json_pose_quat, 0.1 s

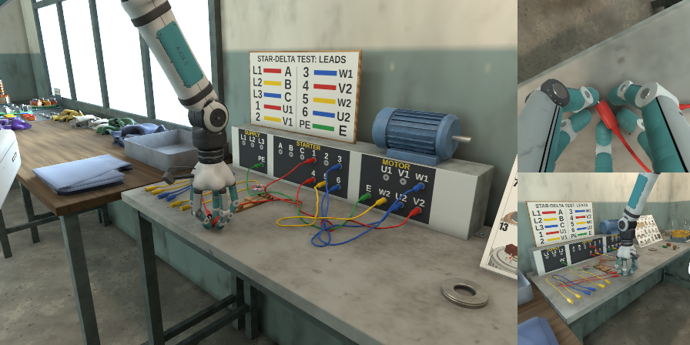R 542 133 16, 0 0 -100, 88 47 1, 28, tips 0 -22 146, 21 -7 147, 13 18 147, -13 18 146, -21 -7 147. Camera 290 -667 403, 40 86 -31, 91 -42 -1
{"arm": {"position": [0.542, 0.133, 0.016], "rotation": [0.001, 0.512, 0.859, 0.002], "gripper": 0.028, "thumb": [0.000, -0.022, 0.146], "index": [0.021, -0.007, 0.147], "middle": [0.013, 0.018, 0.147], "ring": [-0.013, 0.018, 0.146], "little": [-0.021, -0.007, 0.147]}}

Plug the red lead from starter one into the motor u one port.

{"arm": {"position": [0.542, 0.133, 0.023], "rotation": [0.001, 0.513, 0.858, 0.003], "gripper": 0.020, "thumb": [0.000, -0.019, 0.147], "index": [0.016, -0.005, 0.147], "middle": [0.010, 0.014, 0.147], "ring": [-0.010, 0.014, 0.146], "little": [-0.016, -0.005, 0.147]}}
